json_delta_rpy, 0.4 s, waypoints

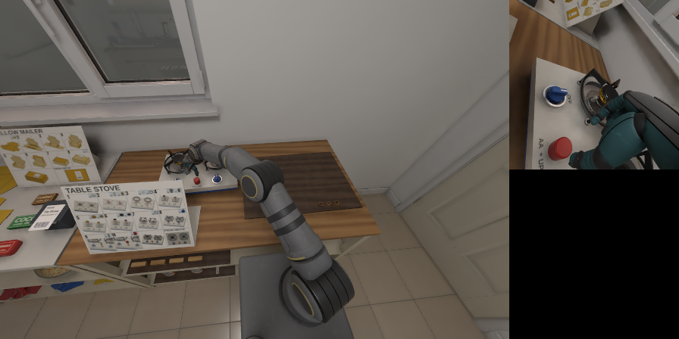R 564 389 147, 0 0 -100, 69 73 0, 29, tips 13 11 105, 13 68 106, 5 36 62. Base. Head -6 49. Camera 18 152 754, 66 -7 -75, -10 -100 0

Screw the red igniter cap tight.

{"arm": {"position": {"x": -0.2, "y": -0.7, "z": 116.3}, "rotation": {"roll": 0.0, "pitch": 0.2, "yaw": 0.0}, "grip": 0.36, "thumb": {"thumb_x": 0.4, "thumb_y": -0.3, "thumb_z": 0.2}, "index": {"index_x": 0.0, "index_y": 0.4, "index_z": 0.0}, "middle": {"middle_x": 0.0, "middle_y": 0.0, "middle_z": 0.1}}}
